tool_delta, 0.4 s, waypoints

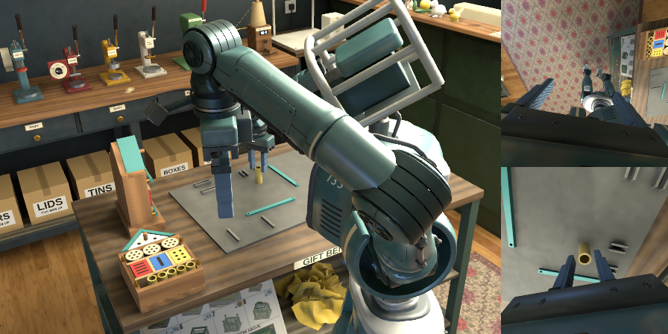R -19 864 1599, 0 100 0, -84 0 55, 35. L -59 399 680, 0 100 0, -8 0 100, 110. Base. Camera 935, -2 48 88, 100 5 0

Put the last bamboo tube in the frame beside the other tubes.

R500500499500500501465
